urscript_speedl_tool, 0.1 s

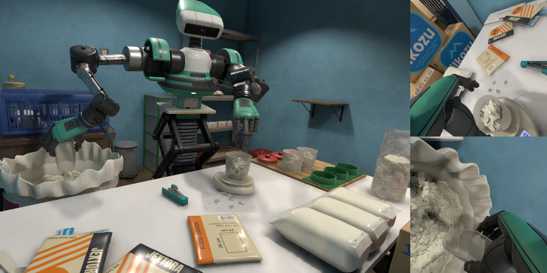R -451 256 776, -42 76 50, -74 4 -68, 51, tips 16 11 125, 21 77 126, 4 76 126, -13 76 122, -28 74 109. L 112 177 736, 0 100 1, -5 -1 100, 96, tips 15 12 123, 24 -106 124, 6 -106 125, -10 -41 66, -22 -39 60. Base. Camera 1083, 1 22 97, 100 -7 0

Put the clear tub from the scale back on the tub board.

speedl(in_tool([-0.078, -0.002, -0.169, -0.01, 0.60, 0.01]), a=5) # right
rq_move(159) # right
set_thumb([0.000, 0.000, 0.000]) # right
set_index([0.000, 0.000, 0.000]) # right
set_middle([0.000, 0.000, 0.000]) # right
set_ring([0.000, 0.000, 0.000]) # right
set_little([0.000, 0.000, 0.000]) # right
speedl(in_tool([0.000, 0.000, 0.000, 0.00, 0.00, 0.00]), a=5) # left
rq_move(0) # left
set_thumb([0.000, 0.000, 0.000]) # left
set_index([0.000, 0.000, 0.000]) # left
set_middle([0.000, 0.000, 0.000]) # left
set_ring([0.000, 0.000, 0.000]) # left
set_little([0.000, 0.000, 0.000]) # left
set_base([0.000, 0.000, 0.00])
